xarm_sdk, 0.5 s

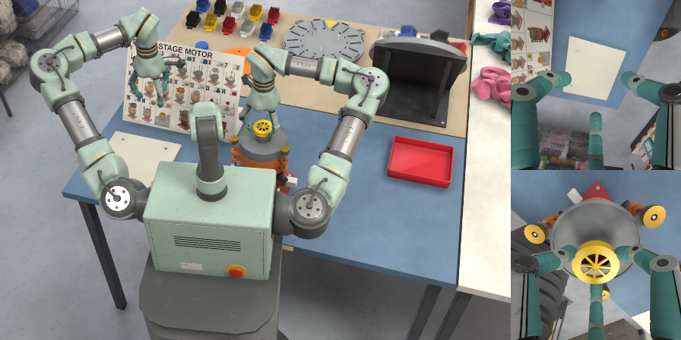R 432 -74 1067, 0 0 -100, 20 -98 0, 53, tips 0 -35 145, 29 18 145, -29 18 146. L 491 256 1109, 0 1 -100, -82 -57 0, 70, tips 0 43 147, 37 -21 147, -37 -22 147. Base. Camera -789 -188 2211, 67 8 -74, 11 -99 0
right.set_servo_cartesian([431.9, -73.5, 1066.7, -180.0, -0.1, 11.8])
right.set_gripper_position(314)
right.move_thumb(0.0, -34.6, 145.5)
right.move_index(28.7, 18.0, 145.5)
right.move_middle(-29.4, 17.9, 145.5)
left.set_servo_cartesian([491.3, 255.7, 1109.0, -179.9, 0.3, -55.2])
left.set_gripper_position(417)
left.move_thumb(0.0, 43.2, 146.6)
left.move_index(37.1, -21.2, 146.6)
left.move_middle(-36.9, -21.6, 147.0)
base.move(0.0, 0.0, 0.0)

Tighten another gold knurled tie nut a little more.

right.set_servo_cartesian([431.7, -75.3, 1046.8, -180.0, -0.1, 11.8])
right.set_gripper_position(226)
right.move_thumb(1.0, -19.5, 140.5)
right.move_index(2.7, 4.0, 133.5)
right.move_middle(-6.8, 7.7, 136.9)
left.set_gripper_position(418)
left.move_thumb(0.0, 43.1, 146.8)
left.move_index(36.8, -21.7, 146.5)
left.move_middle(-37.0, -21.6, 147.1)
base.move(0.1, 0.0, 0.0)
